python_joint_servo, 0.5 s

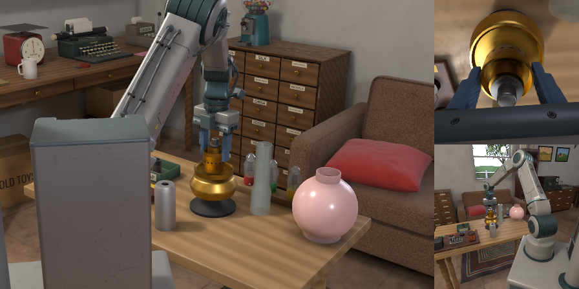R joints 55 35 30 95 -20 55 -149, 504 -297 934, 0 1 -100, -76 -65 -1, 59. Torso joints 483. Base. Camera -781 -8 1460, 91 -21 -36, -21 -98 3
arm.servo_j([0.962, 0.607, 0.517, 1.660, -0.341, 0.966, -2.600])
arm.gripper.move(0.059)
torso.move(0.483)
base.move(0.000, 0.000, 0.000)

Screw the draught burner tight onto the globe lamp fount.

arm.servo_j([0.769, 0.567, 0.245, 1.658, -0.148, 0.937, -1.598])
arm.gripper.move(0.048)
